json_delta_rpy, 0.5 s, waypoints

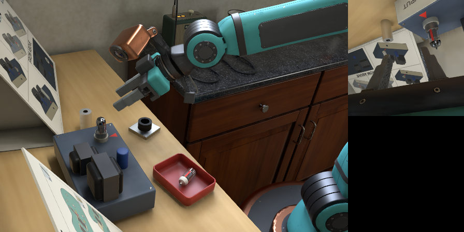R 642 -134 935, 74 -16 -66, 21 98 0, 50. Camera 743 586 1396, -25 -78 -57, -97 24 10

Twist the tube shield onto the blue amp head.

{"arm": {"position": {"x": 28.7, "y": -82.5, "z": -64.9}, "rotation": {"roll": -0.5, "pitch": -2.5, "yaw": 36.2}}}
